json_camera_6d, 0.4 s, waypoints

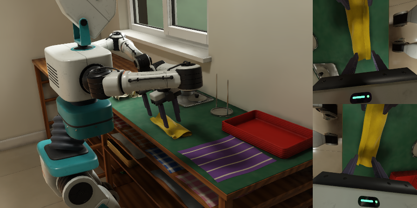R 71 80 1590, 23 87 43, 84 -40 36, 53. L -4 32 1727, 23 87 44, -84 40 -36, 53. Base. Camera 702, -5 -93 -35
{"right": {"position": [0.071, 0.080, 1.590], "rotation": [-0.484, -0.282, 0.828, 0.845, -0.398, 0.358], "gripper": 0.053}, "left": {"position": [-0.004, 0.032, 1.727], "rotation": [0.487, 0.287, -0.825, -0.842, 0.404, -0.356], "gripper": 0.053}, "base": [0.000, 0.000, 0.000]}

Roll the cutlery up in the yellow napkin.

{"right": {"position": [0.094, 0.074, 1.601], "rotation": [-0.485, -0.282, 0.828, 0.866, -0.290, 0.408], "gripper": 0.068}, "left": {"position": [0.020, 0.026, 1.736], "rotation": [0.488, 0.288, -0.824, -0.864, 0.294, -0.409], "gripper": 0.068}, "base": [0.000, 0.000, 0.000]}
